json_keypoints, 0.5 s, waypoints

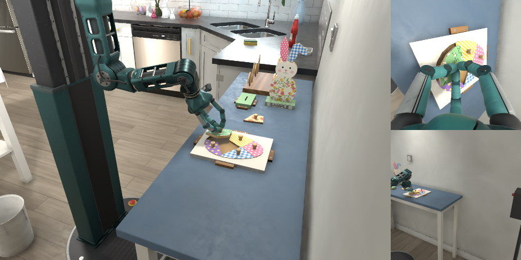R 438 124 59, 60 16 -78, 69 -60 41, 2, tips 0 -6 149, 10 6 152, -9 5 150. Base. Camera 723 -670 536, -37 78 -51, 90 43 1
{"arm": {"points": [366.2, 104.5, 152.9, 430.6, 130.2, 54.3, 445.9, 116.9, 63.3], "thumb": [0.0, -6.4, 148.8], "index": [10.0, 5.8, 151.7], "middle": [-8.9, 5.1, 150.5]}, "base": [0.0, 0.0, 0.000]}

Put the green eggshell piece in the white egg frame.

{"arm": {"points": [365.4, 102.2, 148.2, 425.9, 132.4, 47.8, 448.3, 114.7, 60.9], "thumb": [0.0, 4.9, 142.6], "index": [-19.0, -9.2, 126.7], "middle": [16.0, -4.8, 132.5]}}
